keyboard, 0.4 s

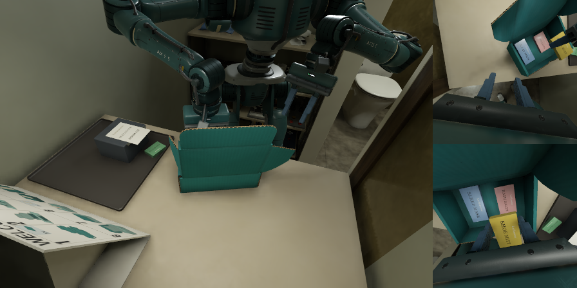R -16 417 463, -2 100 6, -98 -1 -18, 53. L 222 328 492, -25 93 -26, -81 -6 59, 40. Base. Camera 529, 3 67 74, 100 -4 0

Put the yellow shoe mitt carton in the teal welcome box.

R> d78 f5 s2 e2 x10
